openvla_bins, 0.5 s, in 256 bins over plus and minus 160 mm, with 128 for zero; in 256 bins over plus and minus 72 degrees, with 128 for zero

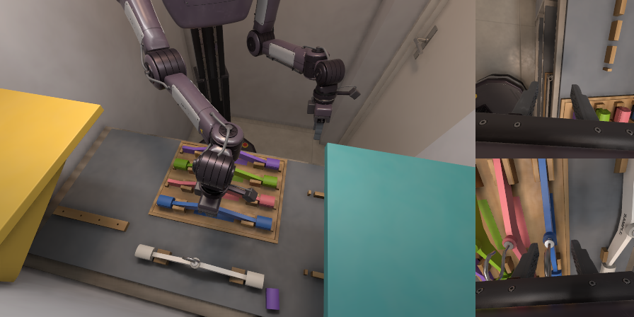R -70 128 608, -12 51 85, -22 82 -53, 48. L 281 -96 763, 7 74 67, -23 66 -71, 48. Base. Camera 1595, -1 -54 -84

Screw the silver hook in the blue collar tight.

107 150 108 126 133 113 111 129 128 128 128 128 128 111 128 128 128
